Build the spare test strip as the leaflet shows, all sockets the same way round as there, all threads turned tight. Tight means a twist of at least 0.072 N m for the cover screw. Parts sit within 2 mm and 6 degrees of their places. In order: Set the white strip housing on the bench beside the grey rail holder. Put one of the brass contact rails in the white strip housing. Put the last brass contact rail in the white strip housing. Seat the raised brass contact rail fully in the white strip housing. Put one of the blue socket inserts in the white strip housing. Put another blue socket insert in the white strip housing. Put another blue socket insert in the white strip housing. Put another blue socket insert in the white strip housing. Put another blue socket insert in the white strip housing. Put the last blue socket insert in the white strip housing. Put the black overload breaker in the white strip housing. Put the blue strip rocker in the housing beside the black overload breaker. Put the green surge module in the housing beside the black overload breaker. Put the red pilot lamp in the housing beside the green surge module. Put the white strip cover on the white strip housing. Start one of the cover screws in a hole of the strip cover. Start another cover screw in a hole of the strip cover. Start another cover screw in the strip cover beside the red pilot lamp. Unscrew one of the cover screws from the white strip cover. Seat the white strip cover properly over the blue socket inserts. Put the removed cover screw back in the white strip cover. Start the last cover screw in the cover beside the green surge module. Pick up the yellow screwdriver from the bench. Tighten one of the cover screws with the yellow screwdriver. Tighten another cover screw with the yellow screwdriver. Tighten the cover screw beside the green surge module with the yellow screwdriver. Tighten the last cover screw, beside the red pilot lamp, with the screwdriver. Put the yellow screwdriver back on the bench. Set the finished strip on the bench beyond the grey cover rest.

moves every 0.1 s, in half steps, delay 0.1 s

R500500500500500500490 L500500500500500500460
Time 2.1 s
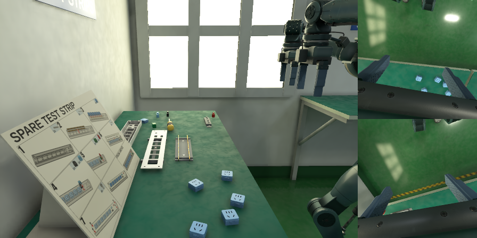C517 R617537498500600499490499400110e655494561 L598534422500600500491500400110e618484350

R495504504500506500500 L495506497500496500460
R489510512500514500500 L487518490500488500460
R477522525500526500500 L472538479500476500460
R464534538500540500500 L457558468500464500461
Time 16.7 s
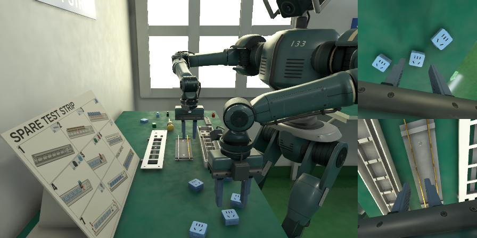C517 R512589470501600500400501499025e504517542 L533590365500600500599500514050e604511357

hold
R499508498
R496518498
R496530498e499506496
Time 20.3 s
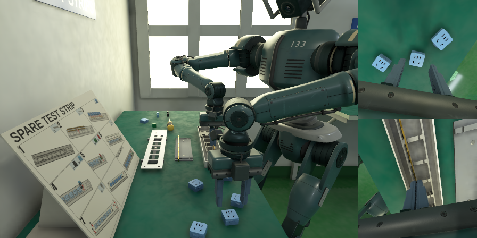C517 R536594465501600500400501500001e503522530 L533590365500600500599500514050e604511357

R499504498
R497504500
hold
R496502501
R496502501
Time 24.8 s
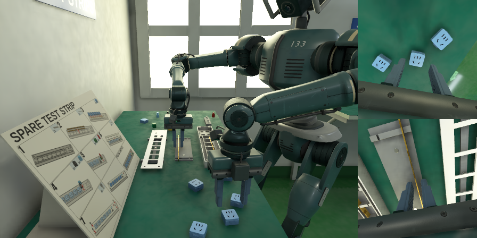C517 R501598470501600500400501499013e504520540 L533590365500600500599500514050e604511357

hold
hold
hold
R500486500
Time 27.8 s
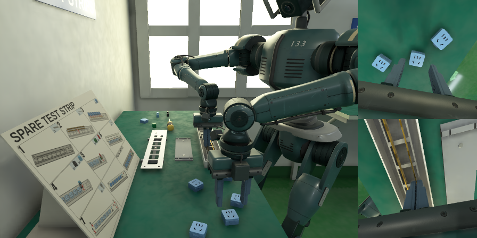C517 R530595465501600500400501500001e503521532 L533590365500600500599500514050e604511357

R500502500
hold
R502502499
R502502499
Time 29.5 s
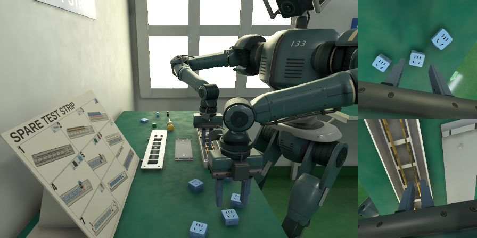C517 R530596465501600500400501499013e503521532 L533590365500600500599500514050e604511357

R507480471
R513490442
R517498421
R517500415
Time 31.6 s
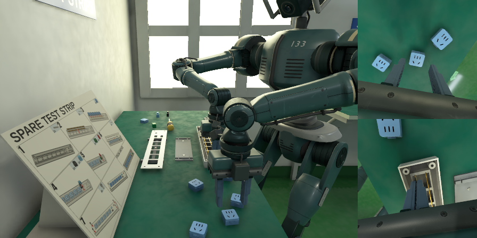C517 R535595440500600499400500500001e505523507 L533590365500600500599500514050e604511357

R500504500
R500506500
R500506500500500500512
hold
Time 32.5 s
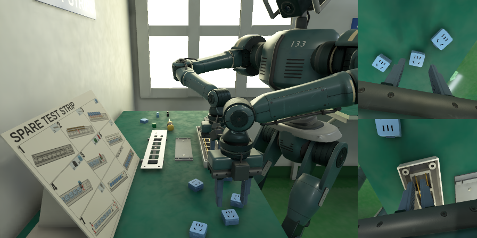C517 R535596440500600500400500500013e505524506 L533590365500600500599500514050e604511357

L499522498
L500536497
L500542497
L500538497500498500500
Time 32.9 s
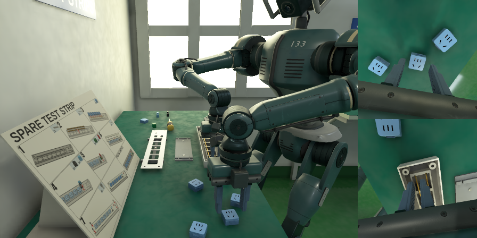C517 R535596440500600500400500500013e505524506 L533595365500600500599500514050e604513358

L502528499
L502516499
hold
hold
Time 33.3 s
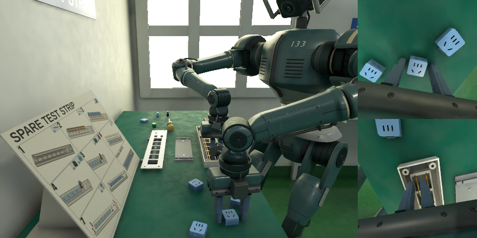C517 R535596440500600500400500500013e505524506 L533600364500600500599500515050e603517358

L500500500500500500460
L500500500500500500460
L500500500500500500460
L500500500500500500462
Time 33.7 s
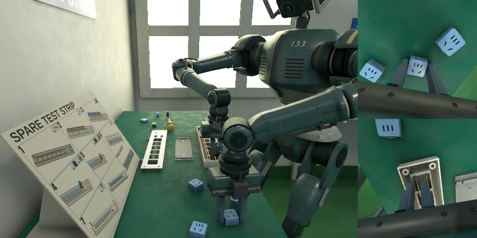C517 R535596440500600500400500500013e505524506 L533600364500600500599500515034e603517358

hold
hold
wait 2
R500486500 L500486500
R497472505500498500500 L500470503
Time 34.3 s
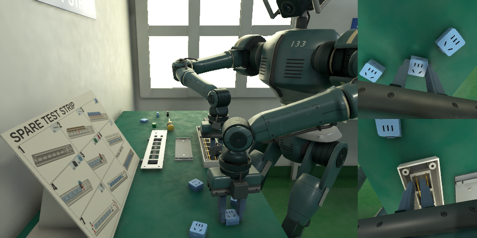C517 R535596440500600500400500500013e505524506 L533600364500600500599500515033e603517358

R484462524500494500500 L501448510
R466460547500488500537 L499436524500502500500
R449474572500482500500 L499448561500504500500
R434492592500476500500 L499470598499506498500
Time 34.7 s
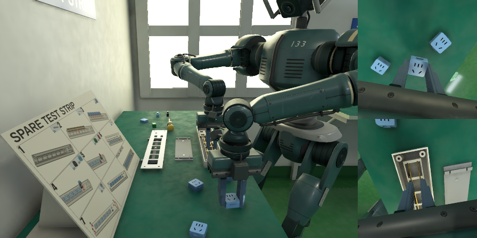C517 R530588447500600499400500493019e503520513 L533589368500600500599500514033e604512357

R430500603502474499500 L500490618499508498500
R427500603502474499500 L500498621502506499500e460492521
R427500603502472499500 L498500619502506499500e452494527
R429502602500472500500 L498500619500506500500e447498534
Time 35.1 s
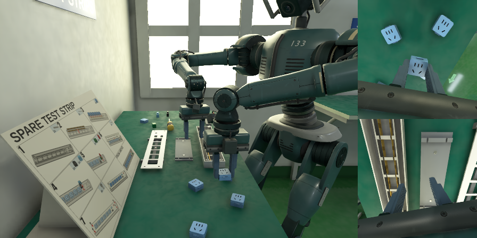C517 R515587469500600500403500474050e503516538 L533586394500600500600500510033e598509360

R429502602500474500500 L500502621500508500500
R427500603500474500500 L500500621500508500500
R427500603500472500500 L500500618500506500500
R427500603502472499500 L499502613502506499500
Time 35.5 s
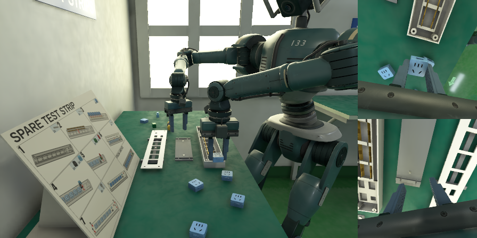C517 R499587492501600499411500455050e510513561 L532586420500600499600500504033e587509369

R429500602503472500500 L499506598502506499500
R429500599501474502500 L499510574
R428500600500474500500 L499518543501502502500
R429500602500472500500 L499522514
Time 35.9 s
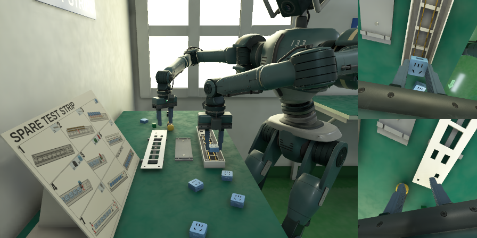C517 R484587514501600499421500439050e519512574 L532588439501600500600499501033e576511381

R427500603500472500500 L498516501
R426500602501472502500
R428500600501472502500
R432500596500474500500
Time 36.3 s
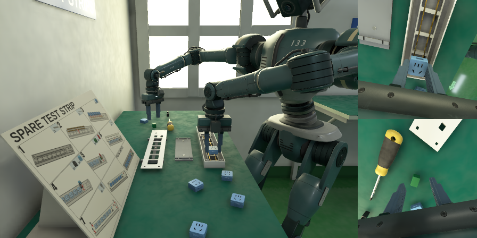C517 R468587537501600499435500424050e524512580 L532591440500600500600500501033e575513382

R439498586500476500500
R450500571501480502500
R466504547501486502500e488496489
R479506528501492502500
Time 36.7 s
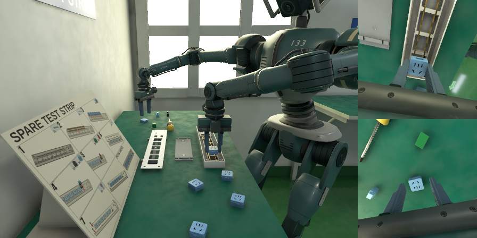C517 R456588554501600499448500415050e523513578 L532591440500600500600500501033e575513382

R489504512
hold
hold
hold
L502510499
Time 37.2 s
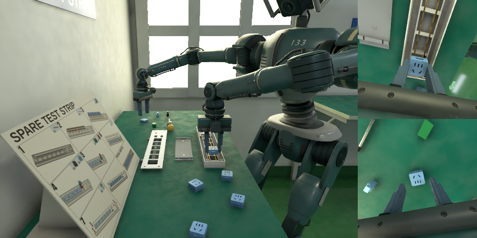C517 R454588557500600500450500413050e522512577 L532591440500600500600500501033e575513382

L502518496
L502520496500498500500
L500518500
L500514500
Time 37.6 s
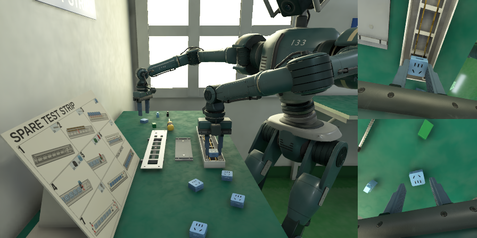C517 R454588557500600500450500413050e522512577 L532594439500600500600500501033e575515382

L500510500
L500506500
hold
hold
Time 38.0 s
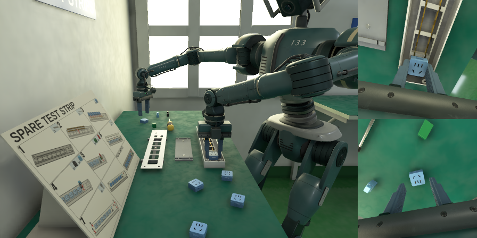C517 R454588557500600500450500413050e522512577 L532596439500600500600500501033e575516382

R498510501
R498524501
R498536501
R498542501 L498502501
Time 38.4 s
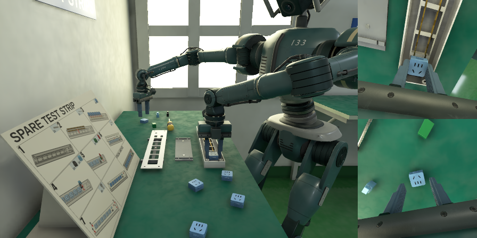C517 R454591557500600500450500413050e521513577 L532596439500600500600500501033e575516382

R498538501 L497504503
R498528501
R498514501 L500502503
hold
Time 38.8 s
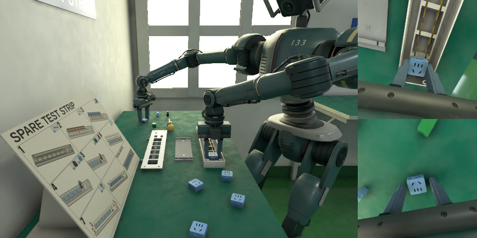C517 R453598557500600500450500413050e520515574 L532597439500600500600500501033e575516383

hold
R500500500500500500460 L498502501500500500510
R500500500500500500460
R500500500500500500460 L500502500
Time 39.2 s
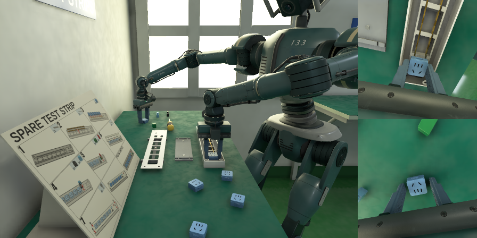C517 R453599557500600500450500413048e520515574 L532597440500600500600500501039e575517383

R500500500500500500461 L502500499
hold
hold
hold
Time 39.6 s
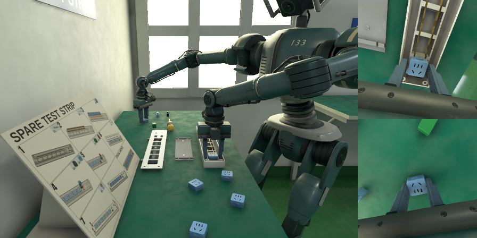C517 R453599557500600500450500413033e520515574 L532597440500600500600500501043e575517383

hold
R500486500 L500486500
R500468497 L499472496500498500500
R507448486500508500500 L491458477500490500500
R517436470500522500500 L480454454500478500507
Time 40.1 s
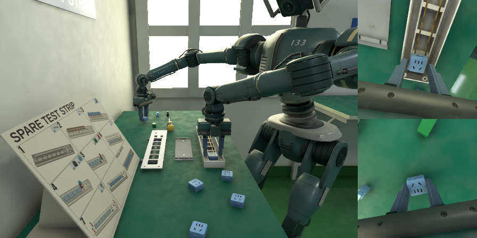C517 R454595557500600500449500414033e520514575 L532593439500600500600500503043e575515382

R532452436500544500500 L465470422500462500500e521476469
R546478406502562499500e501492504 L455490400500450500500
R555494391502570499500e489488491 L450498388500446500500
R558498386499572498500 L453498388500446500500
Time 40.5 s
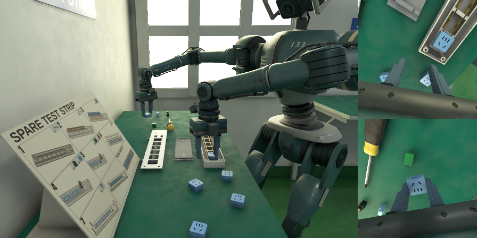C517 R461586541500600500422501437033e523512578 L524587421500600500594500533050e579511376

R567504394499568498500 L460502403500454500500
R574502398500562500500 L464502420500462500500
R584500408500552500500 L477506448498474501500
R593500418499542498500 L488510476498488501500
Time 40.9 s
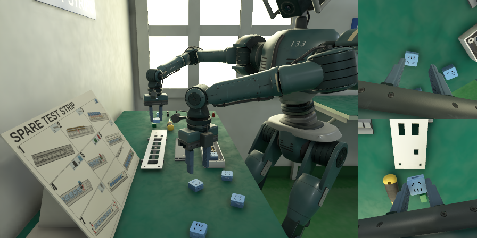C517 R476586518500600501402500480033e520512575 L515588401501600500579499561050e582512373

R602502432499530498500 L496508493
R608502442500520500500e491498489 L499504498
R613500451
R616500457
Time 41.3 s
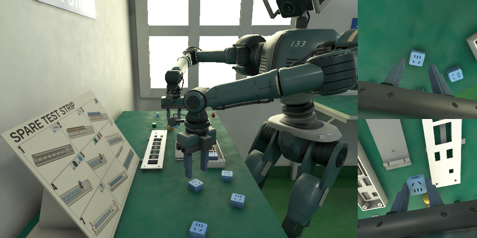C517 R499586503500600501400500499033e518512573 L515589399501600500577500564050e582513374

R618502460
R614500461
R599502466
R577506474e475508461
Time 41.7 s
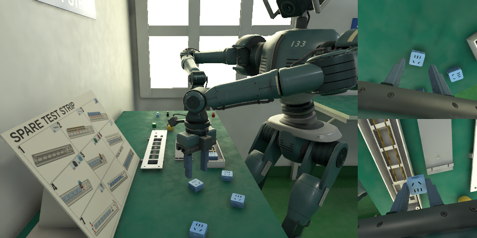C517 R524586495500600500400500499033e514514567 L515589399500600500577500563050e582513374

R547516484e482508473
R518522493e491508484
R504518499
hold
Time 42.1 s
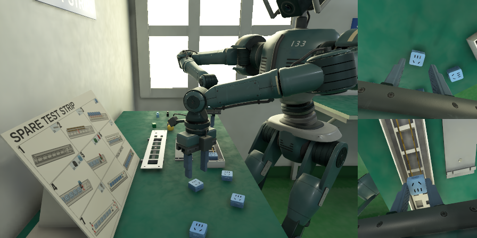C517 R532590492501600500400501499033e510516560 L515589399500600500577500563050e582513374

hold
hold
R497508500497502500500
R497516500496502501500
R499516498
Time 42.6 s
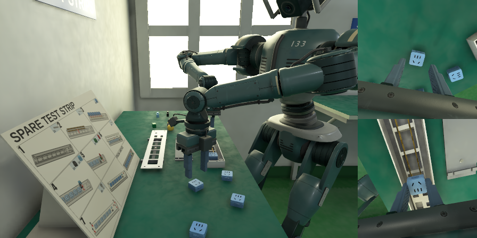C517 R532591492501600499400501500033e511516561 L515589399500600500577500563050e582513374

R499512498
R500510500
R501510502
R500506500
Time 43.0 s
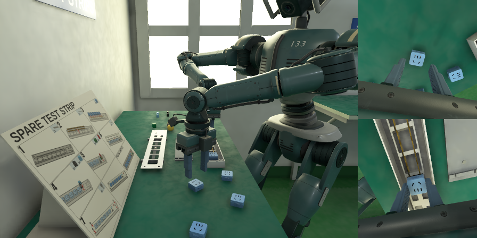C517 R532594492501600499400501500033e511518561 L515589399500600500577500563050e582513374

hold
hold
L500510500
L500524500
R500502500 L502538499500498500500
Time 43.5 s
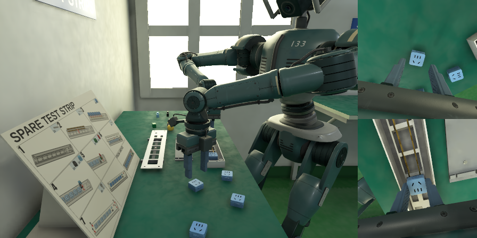C517 R532595492501600498400501500033e511518561 L515590399500600500577500563050e582513374

R498502501 L502542499
R498504501 L502538499
R497504503 L499528498
L500516500
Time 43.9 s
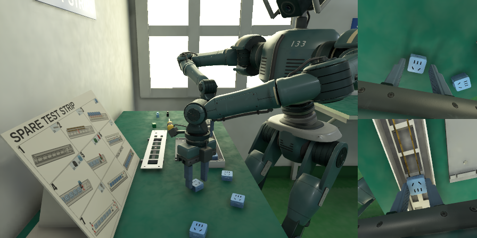C517 R532595492501600498400501500033e511518561 L515598399500600500577500564050e582518375

hold
hold
R498502501500500500510 L500498500500500500460
L497498500500500500460
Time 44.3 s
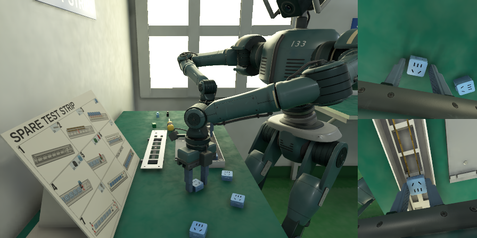C517 R532595492501600498400501500033e511518561 L515600399500600500577500564050e581519375

L498500501500500500460
L500500500500500500462
hold
hold
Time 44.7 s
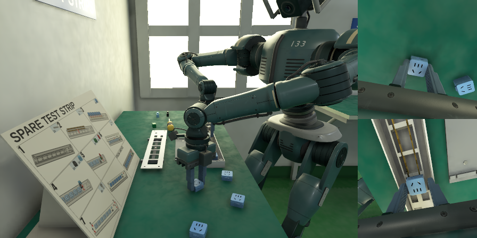C517 R532595492501600498400501500043e511518561 L515600399500600500577500564033e581519375

hold
hold
R500484500 L500488500
R497466500 L501472502
R483442504 L502448509500502500500
